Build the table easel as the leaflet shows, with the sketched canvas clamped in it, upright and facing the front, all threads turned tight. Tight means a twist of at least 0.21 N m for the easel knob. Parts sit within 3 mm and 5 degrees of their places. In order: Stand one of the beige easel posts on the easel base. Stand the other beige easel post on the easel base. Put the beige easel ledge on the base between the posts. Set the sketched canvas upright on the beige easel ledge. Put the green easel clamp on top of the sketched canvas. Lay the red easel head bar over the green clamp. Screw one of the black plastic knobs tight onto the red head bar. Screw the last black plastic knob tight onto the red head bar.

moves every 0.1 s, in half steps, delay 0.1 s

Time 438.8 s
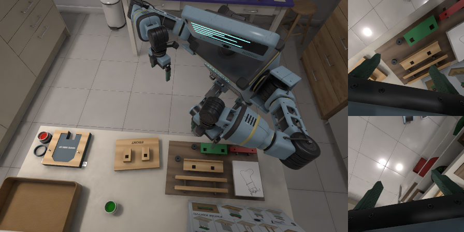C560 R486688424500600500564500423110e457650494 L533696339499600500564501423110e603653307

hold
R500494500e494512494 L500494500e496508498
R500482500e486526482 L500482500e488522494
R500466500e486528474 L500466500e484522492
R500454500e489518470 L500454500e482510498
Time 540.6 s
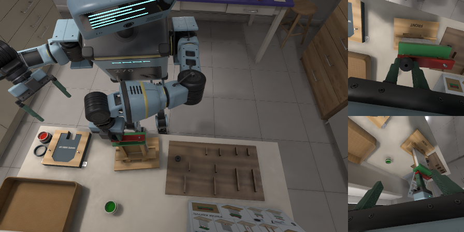C560 R398649346547583470552501585110e316650391 L444679329500600499596500471027e516636357

L500502500502608498500
L500502500502570498500
L500502500500526500500
hold
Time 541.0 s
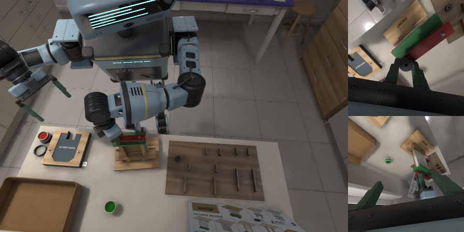C560 R398649346547583470553501585110e316650391 L444679329500600499561500421027e516637357

hold
L500502500500450500511
L498504500500402500500e500486504
L498504500500384500500
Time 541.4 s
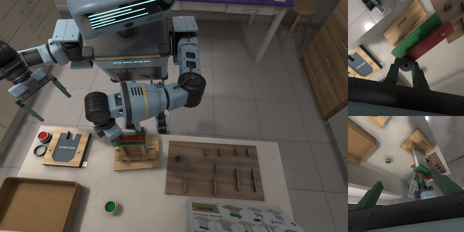C560 R398649346547583470553501585110e316650391 L444679329500600499570500429027e516637357

L498498500498382500500
L500498500498384502500
L500498500498384502500
L500500500500382502500
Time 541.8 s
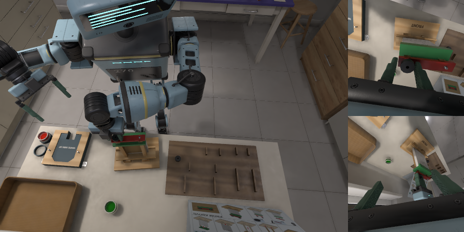C560 R398649346547583470552501585110e316650391 L444679330500600499600500507038e516634357

L500500500500382502500
L500500500500384502500e500482504
L500500500498382500500
L500500500498384500500
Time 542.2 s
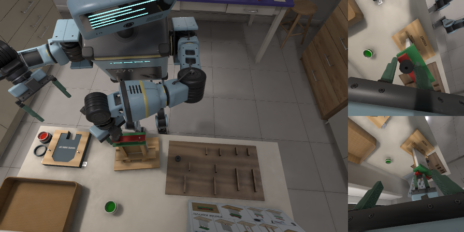C560 R398649346547583470553501585110e316650391 L444679329499600499549501587038e516630358

L500500500500384502500
L500498498500382502500
L500500498498382502500
L500500500498384500500e496476508
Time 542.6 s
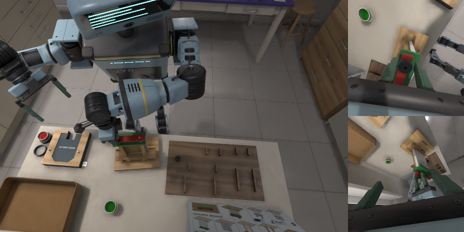C560 R398649346547583470553501585110e316650391 L444679329499600499464501593038e516628359

L500498502500384500500
L500498500500382502500
L500500500498382502500
L502500500500384500500
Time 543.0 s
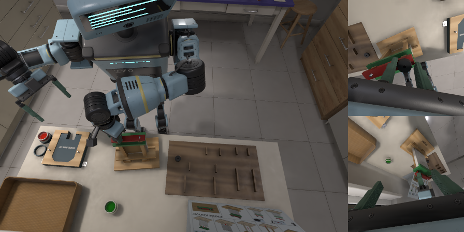C560 R398649346547583470553501585110e316650391 L444679329499600499406500533038e515623361

L500500500500384500500
L498500500500384502500e492472512
L498500500498384502500
L500500500498382500500
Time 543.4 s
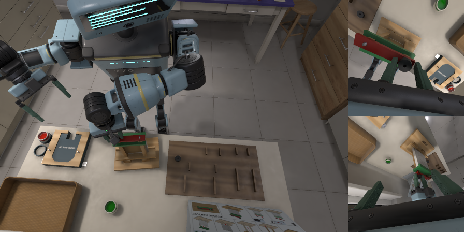C560 R398649346547583470552501585110e316650391 L444679329500600499414499449038e514617363

L500500500500384500500
L500498500500384502500
L500500500500390502500
L500500500500432500500
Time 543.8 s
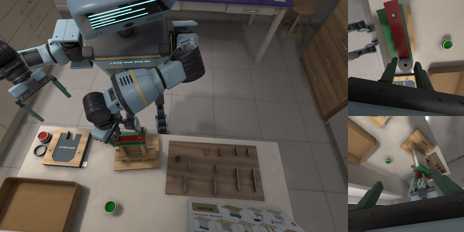C560 R398649346547583470552501585110e316650391 L444679329500600499484499401038e512613366

L500500500500476500500
L500500500500496500500
hold
L500500500500508500482
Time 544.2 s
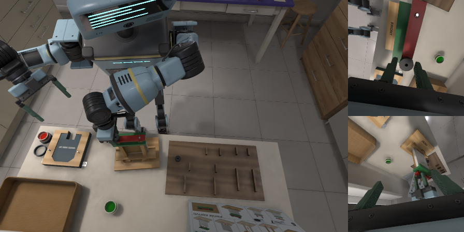C560 R398649346547583470553501585110e316650391 L444679329500600499504499400038e511612366

L502498500500548500500
L504498500500592500500
L504500500502612498500
L502500500502618498500
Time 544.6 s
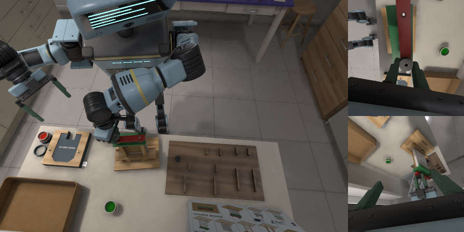C560 R398649346547583470553501585110e316650391 L444679329500600499460499408027e513616364

L502500500500618498500
L502500502500616498500e506518492
L502500500502616498500
L500500500502616498500
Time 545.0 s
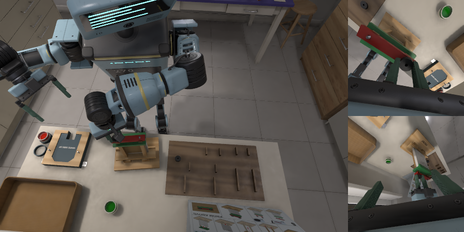C560 R398649346547583470553501585110e316650391 L444679330499600499407499463027e515620362

L500500500502616498500
L500502500500618496500
L502502500500618496500
L502502500500616498500e500514494
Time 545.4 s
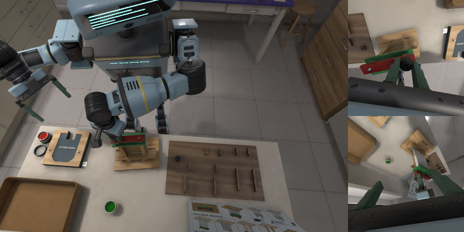C560 R398649346547583470553501585110e316650390 L444679330500600499412500547027e516625360

L502500500500616498500
L500500500500616498500
L500500500500618498500
L500502500500616498500
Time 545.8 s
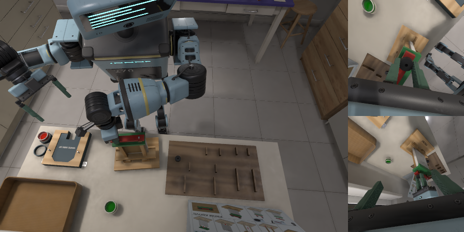C560 R398649346547583470552501585110e316650391 L444679330499600499479501598027e516629359

L500502500500618498500
L500502500500618498500e498506498
L500502500500616498500
L500502500500616498500
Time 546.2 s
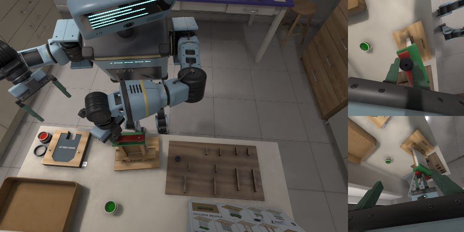C560 R398649346547583470552501585110e316650391 L444679330500600499570501571027e516632358

L500502500500618498500
L500502500500618498500
L500502500500616498500
L500502500502618498500
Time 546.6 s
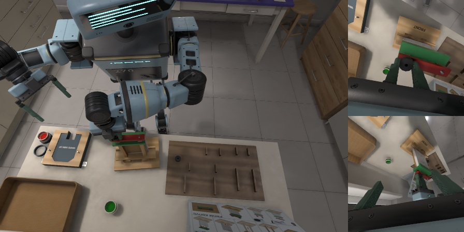C560 R398649346547583470553501585110e316650391 L444679330500600499600500503027e516635357

L500502498502618498500
L502502500500608498500
L502502500500568498500
L502502500500526498500
